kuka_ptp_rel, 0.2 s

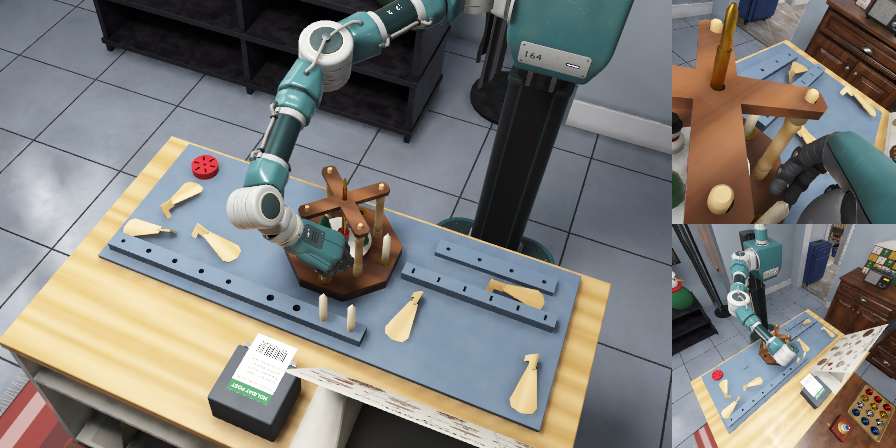R joints 83 37 -100 43 131 -92 -96, 581 -251 897, -20 -5 -98, -22 98 0, 25, tips 15 27 125, 24 67 125, 6 67 125, -10 40 62, -22 40 56. Torso joints 702. Base. Camera 1282 65 1948, -58 -25 -78, -40 92 1

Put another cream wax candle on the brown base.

PTP_REL {A1 1.28, A2 -0.59, A3 0.73, A4 -1.28, A5 -0.15, A6 -1.71, A7 0.97}
GRIP(25.4)
SET_ring({ring_x 0.0, ring_y -0.7, ring_z 1.7})
SET_little({little_x -0.1, little_y 0.0, little_z 1.2})
